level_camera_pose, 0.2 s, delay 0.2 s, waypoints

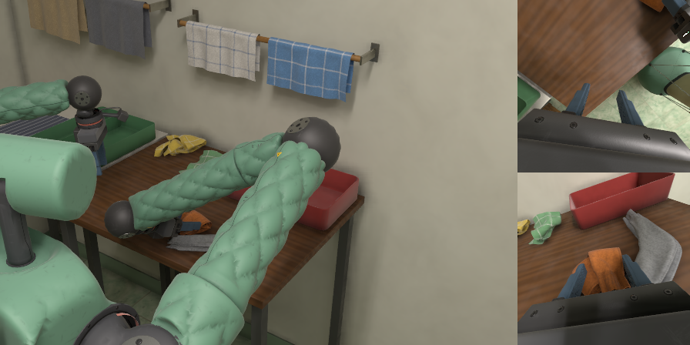R -175 865 1307, 63 42 65, 72 0 -70, 65. L -415 761 1408, 8 100 0, 0 0 -100, 50. Camera 903, 1 48 88, 100 -2 0
R456716577563542565572500430065 L396690602508600500500500400050

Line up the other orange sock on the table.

R454714575
